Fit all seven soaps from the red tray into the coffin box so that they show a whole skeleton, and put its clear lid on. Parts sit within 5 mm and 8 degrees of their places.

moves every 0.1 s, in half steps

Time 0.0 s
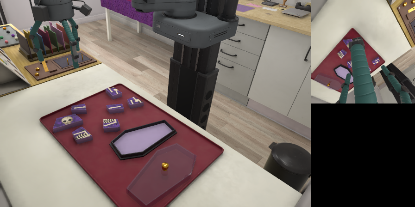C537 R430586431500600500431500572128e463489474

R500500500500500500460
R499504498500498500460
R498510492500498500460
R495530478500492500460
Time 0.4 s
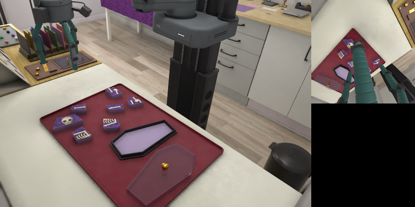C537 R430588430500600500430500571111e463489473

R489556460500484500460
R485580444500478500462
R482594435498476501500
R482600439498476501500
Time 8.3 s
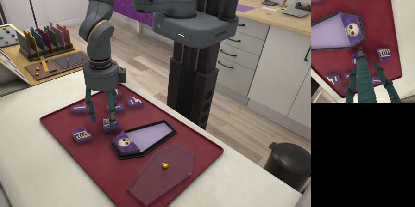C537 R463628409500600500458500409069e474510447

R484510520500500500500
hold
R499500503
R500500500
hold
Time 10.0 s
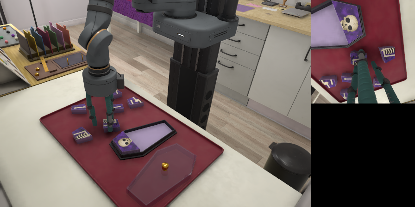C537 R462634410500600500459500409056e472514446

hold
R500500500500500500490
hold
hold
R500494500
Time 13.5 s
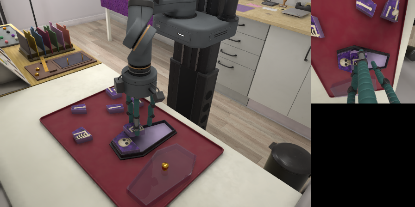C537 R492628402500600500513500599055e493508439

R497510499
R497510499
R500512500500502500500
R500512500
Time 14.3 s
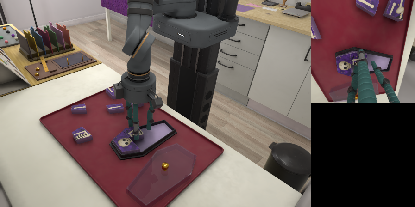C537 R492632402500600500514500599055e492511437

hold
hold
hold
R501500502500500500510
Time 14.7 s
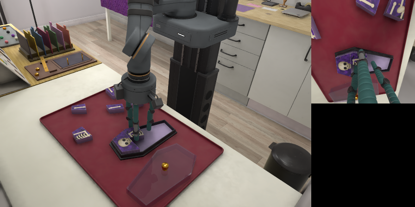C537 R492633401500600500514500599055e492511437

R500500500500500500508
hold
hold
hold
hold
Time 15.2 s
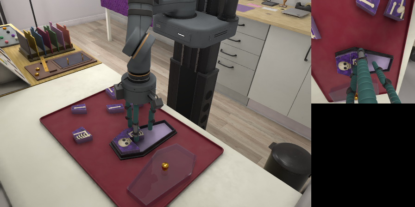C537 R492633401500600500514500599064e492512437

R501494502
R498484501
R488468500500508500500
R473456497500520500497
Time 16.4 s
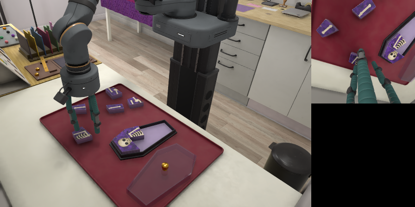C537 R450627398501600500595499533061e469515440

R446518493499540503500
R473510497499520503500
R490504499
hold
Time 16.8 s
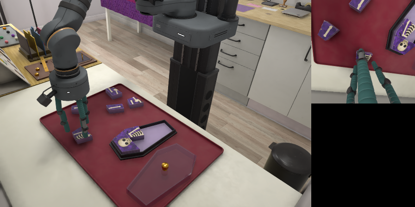C537 R444629397500600500598500519061e465519439

R499500498
hold
R500500500
R503508501
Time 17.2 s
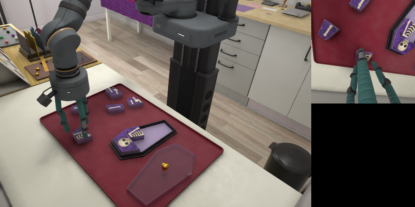C537 R444629397500600500598500519061e465519439

R503514501
R500518500
R499518498
R499512498
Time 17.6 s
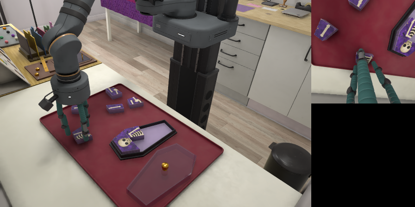C537 R444633397500600500598500519061e465522438

R500506500498500501480
hold
R500502500
hold
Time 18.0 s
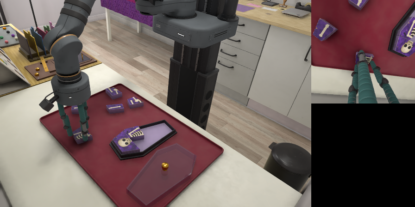C537 R444633397500600500598501519049e464522438

R500502500
hold
hold
R500502500502500499490
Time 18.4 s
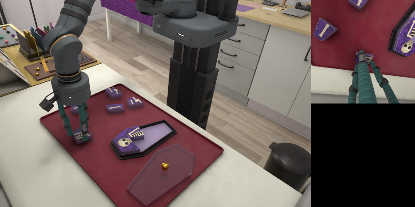C537 R444633397500600500598500519048e464522438

hold
R500502500500500500500
hold
hold
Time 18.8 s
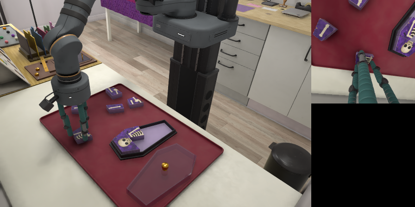C537 R444633397500600500598500519048e464522438

R504496500500494500500
R509486500500486500500
R520468496500464500500
R533454493500442500500
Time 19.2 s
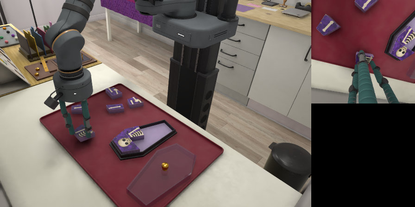C537 R447628396500600499593501538048e466519439

R546454493502426499500
R553464493502416499500e531476506
R553482493502410499500
R552494494500408500500
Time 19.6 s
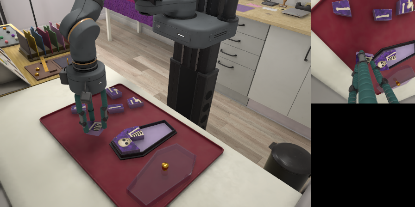C537 R458622395500600500552500585048e473513440

R552500491500410500500
R554500491500410500500
R554500491502410499500
R553500493501410497500
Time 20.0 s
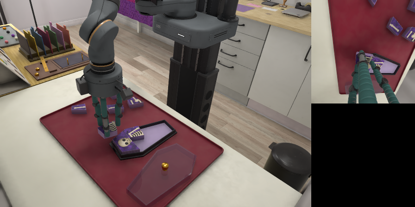C537 R470622393499600500487500599048e479512438

R552500494501408497500
R552500491500408500500
R554498491500410500500
R554500491500410500500
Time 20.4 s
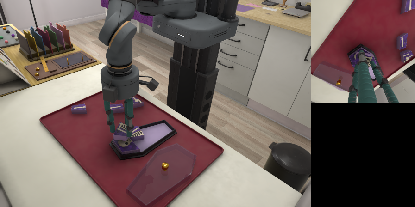C537 R482622391500600500427500568048e486511437

R552502491499410498500
R551506492499412498500
R547510494500418500500
R541514496500432500500
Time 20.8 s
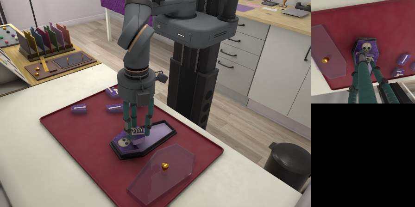C537 R492624390500600500401500512048e493511435

R528512496500454500500
R512506498500476500500
hold
R500500500
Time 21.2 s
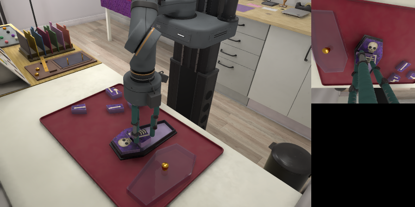C537 R495625389500600500400500496048e495512434

hold
R500500500500500500500
hold
R498504501500498500500
R497510499
R497512499
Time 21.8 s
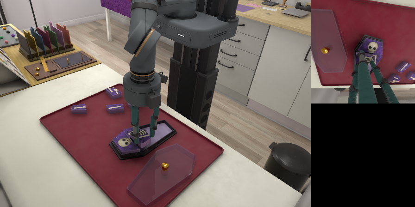C537 R495626390500600500400500495048e495513434

R499510498
R498510501
R497510502500498500500
R497510502
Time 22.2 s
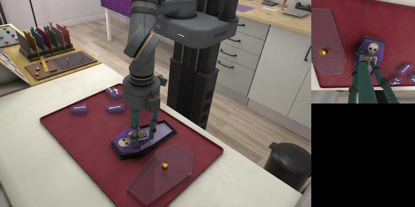C537 R494629390500600500400500494048e495514433

R498510501
R500512500
R502510499
R502506499
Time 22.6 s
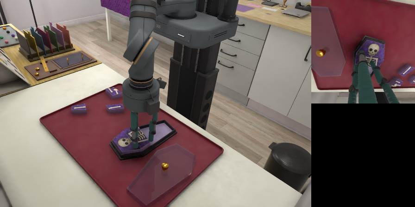C537 R494631390500600500400500494048e495516432

R500504500
hold
hold
R500502500500500500510
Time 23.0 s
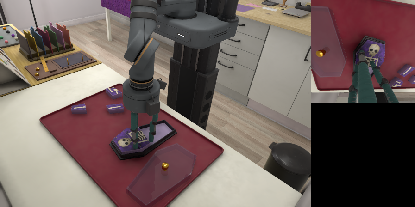C537 R494631389500600500400500494048e495516432

R500502500500500500507
hold
hold
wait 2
R499496503
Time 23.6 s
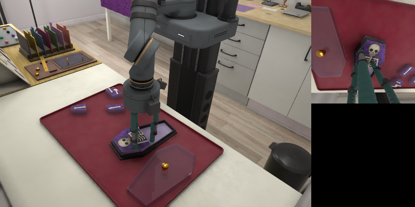C537 R494631389500600500400499494054e495516432

R496490509502504499500
R488478527500512500500
R475472550500520500503e478464547
R463478582500530500500
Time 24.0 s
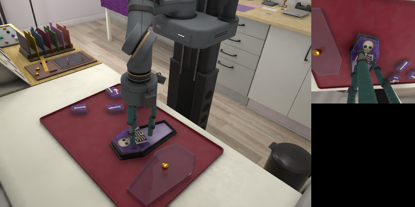C537 R492627395499600500400499502055e492511437

R452488607500540500500
R447496619500544500500
R446500621502544499500
R447500623502546499500
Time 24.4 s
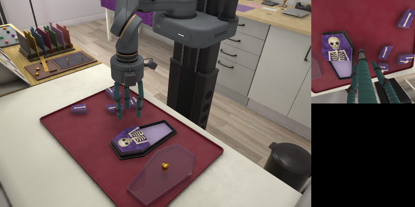C537 R480626420499600499406500533058e484503452

R446500621502546499500
R446504621502546499500
R448508620502544499500
R453510609502540499500
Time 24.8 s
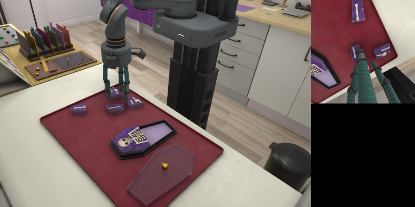C537 R469627446500600499422500563058e474498467

R461512590502534499500
R474510560503522501500
R487508530503512501500
R496504509
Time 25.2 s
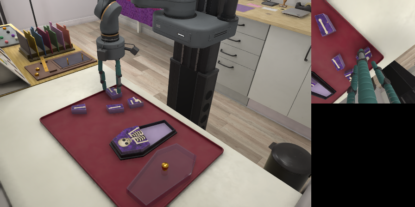C537 R462629460500600500435500576058e468498474

hold
hold
R500506500
R500514500
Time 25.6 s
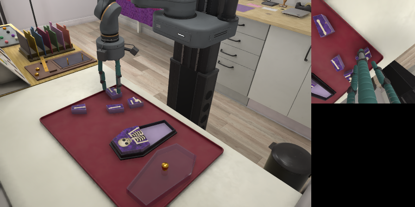C537 R462629460500600500435500576058e468498474

R499518498
R499518498
R500512500
R501506502500500500480
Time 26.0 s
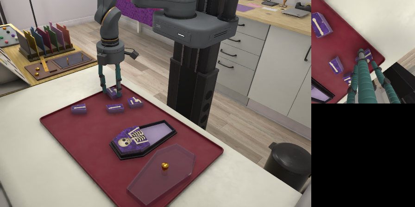C537 R462633460500600500435500576058e467501472

R500502500
R500502500
hold
hold
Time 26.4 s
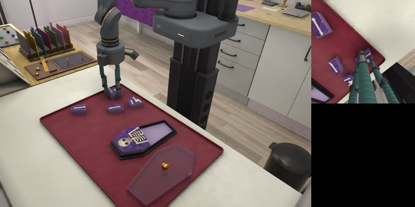C537 R462633460500600500435500576045e467502472

hold
hold
R503494494500494500490
R511484483500486500500
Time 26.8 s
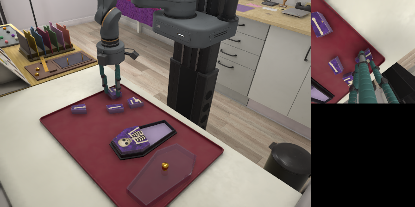C537 R462633460500600500434500575044e467501472

R528466459500470500500
R545452436500450500500
R558446415500434500500e558470489
R566448404500426500500e558480477
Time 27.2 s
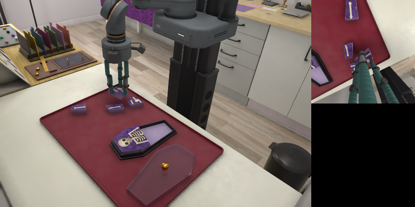C537 R471624447499600500412499548044e476495469

R569464402500422500500
R567482399499422498500
R567496399499422498500
R567504399498420501500
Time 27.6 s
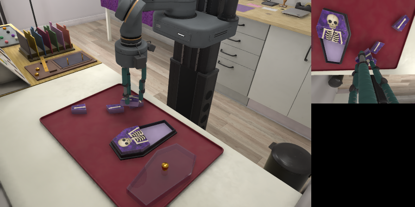C537 R486618426500600500400500492044e487496458

R568514400498420501500
R567522403498422501500
R561526411497430499500
R551526426497442499500
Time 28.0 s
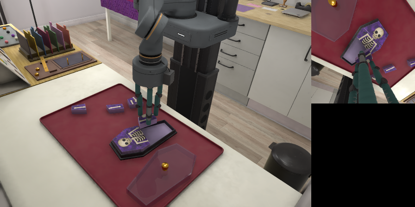C537 R501623405499600500420500439044e498504443

R533518452497462499500
R516510475498480501500
R504502491498492501500
hold
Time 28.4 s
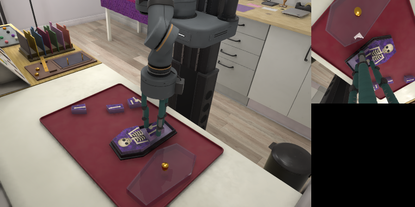C537 R505625398499600500434499425044e501508438

hold
hold
hold
R500504500
R498510501
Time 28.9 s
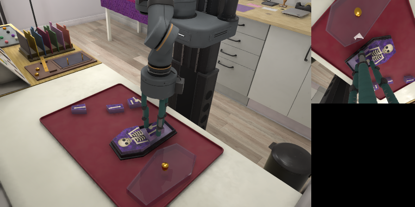C537 R505626398499600499434499425044e501508438

R500512500500498500500
R500510500
R500510500
R500510500
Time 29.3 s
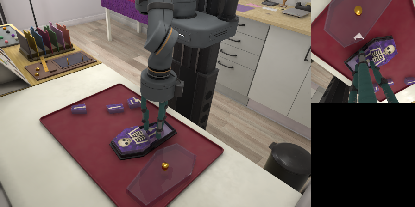C537 R505628398499600499434499425044e501510437

R500510500
R500510500
R500510500
R499508498
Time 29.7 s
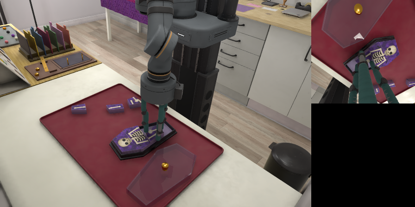C537 R505630398499600499434499425044e501511436

R499506498
R500504500
hold
hold
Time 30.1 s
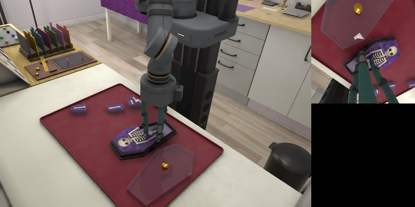C537 R505631398499600499434499425044e501512436

hold
R500500500500500500510
R500500500500500500506
hold
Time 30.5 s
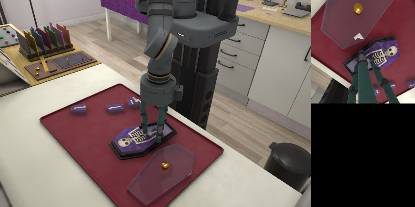C537 R505631398499600499434499425050e501512436

hold
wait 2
R499494503
R498488508
R487478530502496499500
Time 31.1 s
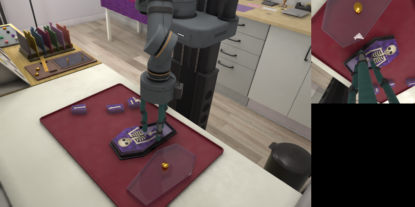C537 R505630399499600499435499424050e501511437

R474474556502492499504
R458480590500486500500
R448490613500482500500
R443498628501480497500
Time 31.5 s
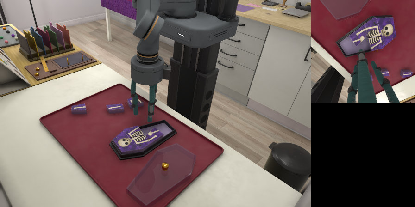C537 R495626419499600499444499417054e495502448

R443506628502480499500
R448512616502482499500e458490560
R459514598502486499500
R472510566503490501500
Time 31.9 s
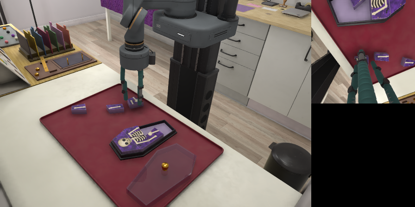C537 R485628443500600499454499411054e486499462

R486506533
R494504510
R498502501502500499500
hold
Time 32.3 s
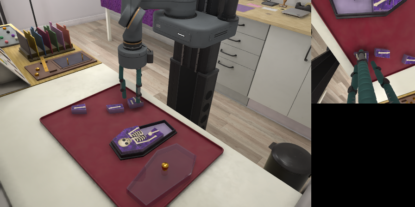C537 R484629445500600500455500411054e484499463

hold
R500506500
R500514500500498500500
R499518498
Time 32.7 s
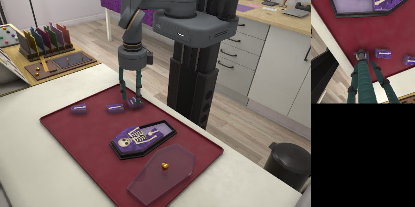C537 R484631445500600500456500410054e484500462

R500516500
R500512500
R502506499500500500481
hold
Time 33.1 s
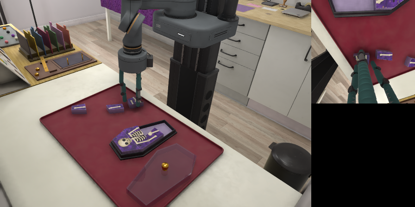C537 R484633445500600500456500410050e484502461

R500502500
hold
hold
hold
